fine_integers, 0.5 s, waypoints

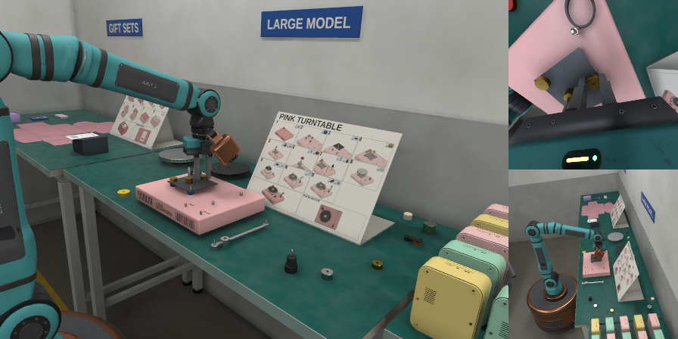R 448 361 81, 0 0 -100, 91 41 0, 22. Base. Camera 579 -756 460, 2 95 -30, 100 -1 3
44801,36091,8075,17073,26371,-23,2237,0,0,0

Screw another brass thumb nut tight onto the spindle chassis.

44776,36105,8138,26856,16305,-42,0,16,4,0
